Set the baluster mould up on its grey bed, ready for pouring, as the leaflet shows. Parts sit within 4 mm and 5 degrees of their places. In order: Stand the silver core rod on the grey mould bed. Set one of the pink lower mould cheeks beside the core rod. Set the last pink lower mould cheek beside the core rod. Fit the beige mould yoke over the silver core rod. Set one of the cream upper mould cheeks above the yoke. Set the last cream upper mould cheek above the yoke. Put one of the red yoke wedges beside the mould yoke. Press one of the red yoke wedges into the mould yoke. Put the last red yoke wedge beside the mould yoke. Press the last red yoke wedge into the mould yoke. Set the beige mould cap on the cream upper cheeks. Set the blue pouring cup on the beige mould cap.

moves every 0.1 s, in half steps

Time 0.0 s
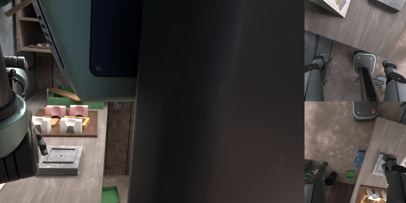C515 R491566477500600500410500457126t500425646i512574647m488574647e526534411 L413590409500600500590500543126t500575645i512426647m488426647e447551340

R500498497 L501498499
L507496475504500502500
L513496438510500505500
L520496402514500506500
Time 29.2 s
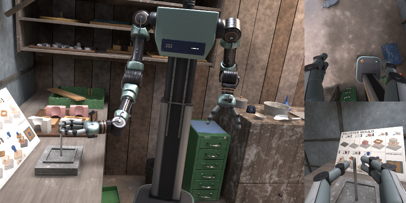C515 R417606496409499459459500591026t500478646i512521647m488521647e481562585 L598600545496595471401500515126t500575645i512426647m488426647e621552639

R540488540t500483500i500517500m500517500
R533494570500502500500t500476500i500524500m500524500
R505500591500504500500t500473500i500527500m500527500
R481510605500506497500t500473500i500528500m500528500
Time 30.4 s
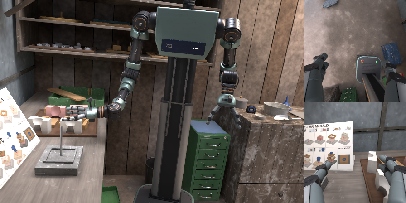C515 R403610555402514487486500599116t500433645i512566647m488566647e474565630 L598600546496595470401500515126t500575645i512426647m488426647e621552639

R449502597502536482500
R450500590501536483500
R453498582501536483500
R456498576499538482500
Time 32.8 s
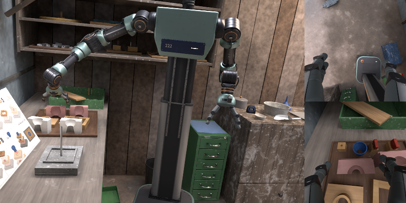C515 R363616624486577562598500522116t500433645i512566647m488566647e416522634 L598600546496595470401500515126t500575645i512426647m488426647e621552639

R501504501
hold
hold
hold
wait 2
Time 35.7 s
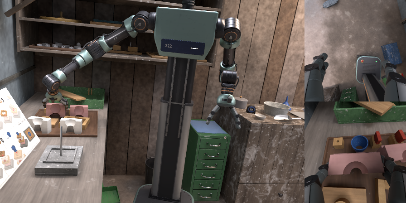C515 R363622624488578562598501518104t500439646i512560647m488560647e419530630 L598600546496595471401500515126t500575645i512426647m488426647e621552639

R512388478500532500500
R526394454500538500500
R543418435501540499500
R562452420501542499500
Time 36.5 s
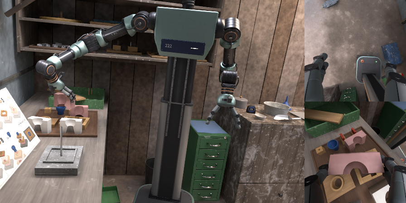C515 R385602600521578559594501466104t500439646i512560647m488560647e415524625 L598600546496595471401500515126t500575645i512426647m488426647e621552639

R609504453499542499500
R610496465500540500500
R607488474500538500500
R594482480499534499500
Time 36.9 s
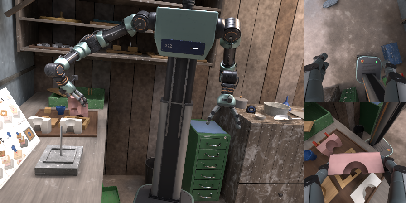C515 R407602592536578551581501441104t500439646i512560647m488560647e415523628 L598600546496595471401500515126t500575645i512426647m488426647e621552639

R577482486500528497500
R544486492500516497500
hold
R503496500500502500500
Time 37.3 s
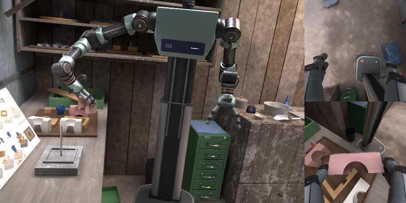C515 R417600590543578546573500432104t500439646i512560647m488560647e413518630 L598600546496595470401500515126t500575645i512426647m488426647e621552639

hold
hold
hold
B507499500
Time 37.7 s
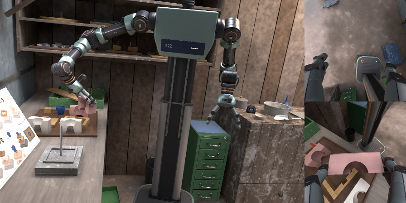C515 R417600590543578546573500431104t500439646i512560647m488560647e413518630 L598600546496595470401500515126t500575645i512426647m488426647e621552639

B518498499
B533497499
B545497498
B556496498
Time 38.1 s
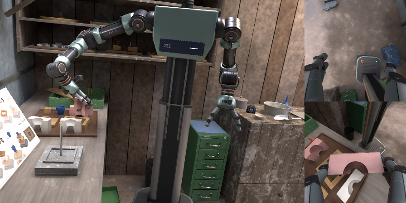C515 R414600578544578545572500431104t500439646i512560647m488560647e410519620 L595600533496595470401500515126t500575645i512426647m488426647e618552628

B562495497
B565494498
B567494498
B565494498
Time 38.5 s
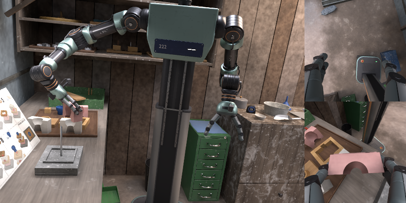C515 R407600551544578545572500430104t500439646i512560647m488560647e404518595 L587600505495595471401500516126t500575645i512426647m488426647e612552602

B559495497
B551496497
B541497498
B527498499
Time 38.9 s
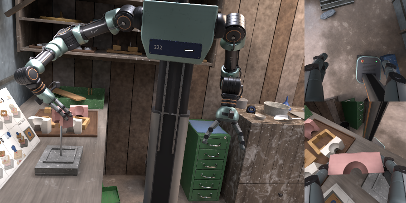C515 R402601532544577545571500430104t500439646i512560647m488560647e399518575 L582601485495596471401500517126t500575645i512426647m488426647e607552580

B514499500
hold
hold
hold
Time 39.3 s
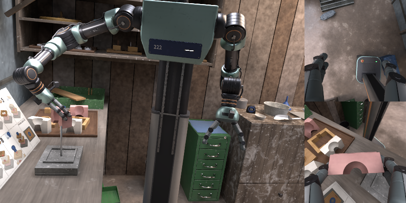C515 R402600532544578545571500430104t500439646i512560647m488560647e398517572 L582600485495595470401500517126t500575645i512426647m488426647e607552578

hold
hold
hold
hold
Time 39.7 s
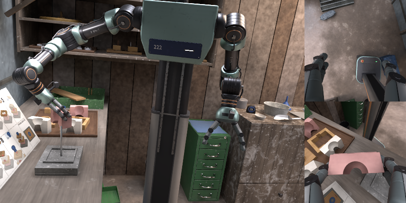C515 R402600531544577545571500430104t500439646i512560647m488560647e398518572 L582600483495595471401500517126t500575645i512426647m488426647e606552577

hold
hold
R527490488500510500500
R552484471500520500500
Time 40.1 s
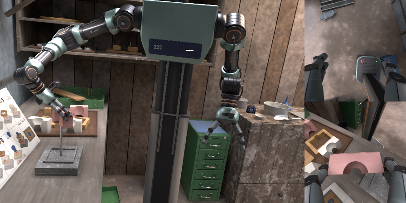C515 R405600529546577543568500427104t500439646i512560647m488560647e398518572 L582600484495595471401500517126t500575645i512426647m488426647e606552577

R578478457500528500500
R589476452500532500500
R590486441499534499500
R579500432499534499500
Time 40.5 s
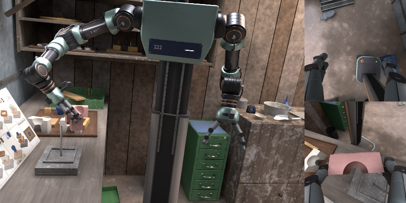C515 R422597518555578532550500414104t500439646i512560647m488560647e398518572 L582600484495595471401500517126t500575645i512426647m488426647e606552577

R558526418499536499500
R530546418499536499500
R501562422499534499500
R481570433500532500500
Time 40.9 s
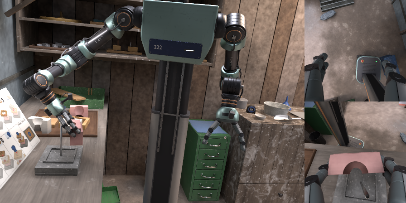C515 R426607502561577517528499404104t500439646i512560647m488560647e410539567 L582600484495595471401500517126t500575645i512426647m488426647e606552577

R468564454500528500500
R464550473499522501500
R475526491499514501500
hold
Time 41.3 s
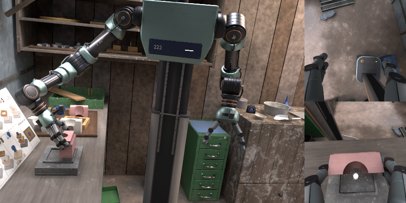C515 R421616496564577509515499401104t500439646i512560647m488560647e415546559 L582600484495595471401500517126t500575645i512426647m488426647e606552577

hold
R501496501
hold
hold
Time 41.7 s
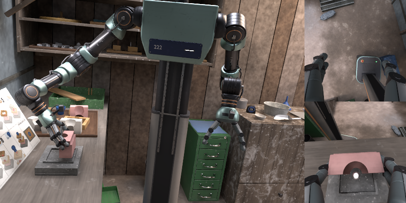C515 R421616496563577509515499401104t500439646i512560647m488560647e415546559 L582600484495595471401500517126t500575645i512426647m488426647e606552577

hold
R501498501
R500500500
R500502500
R500504500
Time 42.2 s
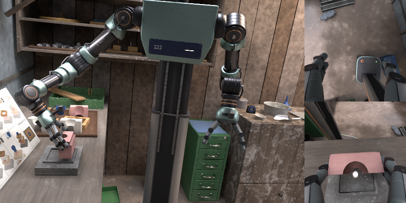C515 R420617496563577509515499401104t500439646i512560647m488560647e415546559 L582600484495595471401500517126t500575645i512426647m488426647e606552577

R500506500
R500506500
R501506501500498500500
R501506501
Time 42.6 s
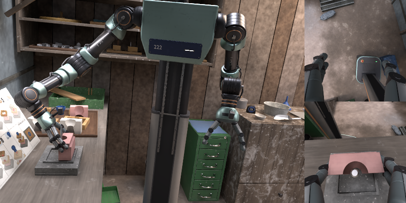C515 R420619496563577509515499401104t500439646i512560647m488560647e416547558 L582600484495595471401500517126t500575645i512426647m488426647e606552577

R503504500500500500500
R504504502
R504504502
R504506502
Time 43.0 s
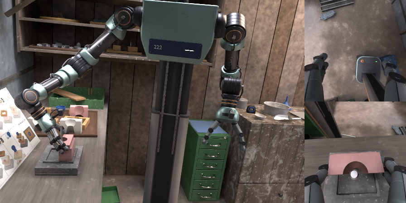C515 R421621496563577509515499401104t500439646i512560647m488560647e417548557 L582600484495595471401500517126t500575645i512426647m488426647e606552577

hold
hold
R501496501
hold
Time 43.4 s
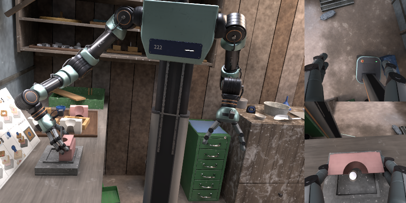C515 R421621496563577509515500401104t500439646i512560647m488560647e417548557 L582600484495595471401500517126t500575645i512426647m488426647e606552577

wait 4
R501498501t500517501i500485501m500485501
R501496501t500503500i500497500m500497500
Rt500499500i500501500m500501500
R501494501t500498500i500502500m500502500
R501494501t500497501i500503501m500503501
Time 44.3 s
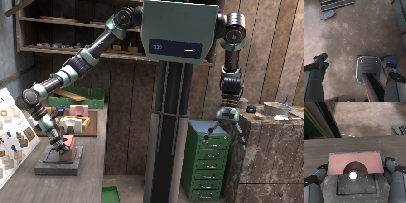C515 R421621496563577509515499401109t500437645i512562646m488562646e417548557 L582600484495595471401500517126t500575645i512426647m488426647e606552577

R503494503t500494500i500506500m500506500
hold
R501498501i500503500m500503500
hold
